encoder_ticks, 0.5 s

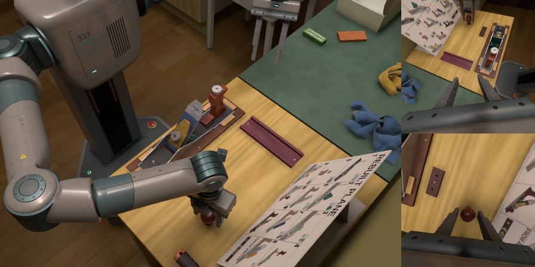R joints 93 25 -95 88 -88 86 -41, 657 -106 39, 0 0 -100, 97 24 0, 58. L joints 114 81 -96 128 -70 72 -12, 471 323 193, 25 -44 -86, -87 -50 0, 58. Torso joints 639. Base. Camera 906 -346 959, -41 37 -83, 70 71 -3
3101,2335,970,3053,1050,3030,1581,58,3345,2973,961,3507,1257,2871,1908,58,639,0,0,2048

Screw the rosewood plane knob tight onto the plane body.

3100,2338,971,3059,1047,3026,1583,1,3345,2973,961,3507,1257,2871,1908,58,639,0,0,2048
